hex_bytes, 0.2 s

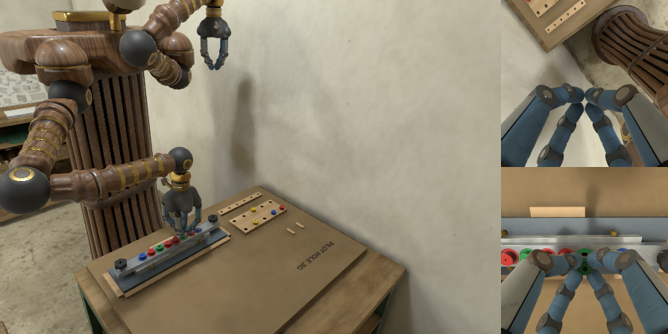R -211 742 926, -3 100 5, 100 3 -2, 16, tips 0 -18 180, 19 -1 180, 1 18 179, -17 0 178. L -137 245 1351, 0 100 0, -57 0 -82, 10, tips 0 14 179, 14 0 178, 0 -15 179, -14 0 178. Base. Camera 867, 2 46 89, 100 -4 0

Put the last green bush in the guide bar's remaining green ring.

7FE800870800800800FE28008008008008008007F17FE7FE800800800800800800800800800F32800800800800800800800800800800800800800800800
